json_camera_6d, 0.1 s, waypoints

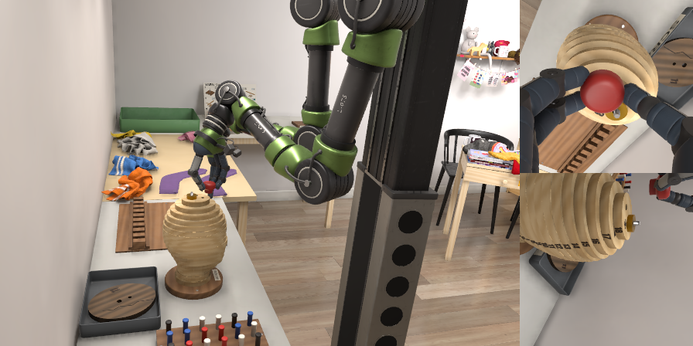R -160 5 1343, -14 63 -76, 2 -77 -64, 126, tips 0 -103 127, 12 102 129, -12 102 129. L -138 29 1170, -7 94 33, -73 18 -66, 25, tips 0 20 144, 12 -22 146, -12 -22 146. Base. Camera 740, 7 -94 -33
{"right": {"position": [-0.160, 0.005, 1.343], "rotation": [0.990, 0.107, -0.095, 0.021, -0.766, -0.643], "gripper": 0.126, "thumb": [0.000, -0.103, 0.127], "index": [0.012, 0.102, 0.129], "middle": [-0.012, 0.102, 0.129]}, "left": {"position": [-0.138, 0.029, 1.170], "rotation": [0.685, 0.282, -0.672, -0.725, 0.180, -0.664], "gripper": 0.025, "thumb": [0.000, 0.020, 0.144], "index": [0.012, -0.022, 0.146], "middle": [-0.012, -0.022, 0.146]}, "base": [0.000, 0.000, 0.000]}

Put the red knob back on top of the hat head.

{"right": {"position": [-0.160, 0.005, 1.343], "rotation": [0.990, 0.108, -0.095, 0.022, -0.766, -0.643], "gripper": 0.126, "thumb": [0.000, -0.103, 0.127], "index": [0.012, 0.102, 0.129], "middle": [-0.012, 0.102, 0.129]}, "left": {"position": [-0.186, 0.020, 1.192], "rotation": [0.716, 0.275, -0.642, -0.694, 0.185, -0.696], "gripper": 0.010, "thumb": [0.000, -0.003, 0.133], "index": [0.012, 0.000, 0.138], "middle": [-0.012, -0.001, 0.138]}, "base": [0.000, 0.000, 0.000]}
